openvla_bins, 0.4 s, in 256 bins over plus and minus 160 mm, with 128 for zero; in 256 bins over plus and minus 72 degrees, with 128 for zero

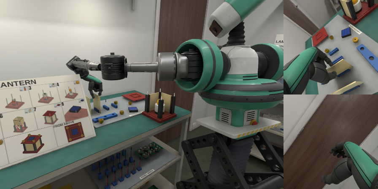R 521 -299 1284, -28 54 79, -28 -84 47, 71, tips 15 4 125, 21 90 125, 4 90 125, -12 90 122, -27 91 109. L -271 8 959, -4 95 31, -77 17 -62, 7, tips 15 -31 125, 16 -62 125, 6 -44 74, -10 -41 66, -22 -39 59. Base. Camera 416, 4 -95 -30

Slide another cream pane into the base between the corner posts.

128 128 128 128 128 128 190 128 128 128 128 128 128 128 128 128 128 128 128 128 128 128 128 128 128 128 128 128 0 128 122 128 128 133 128 128 128 128 128 128 128 128 128 128 128 128 128
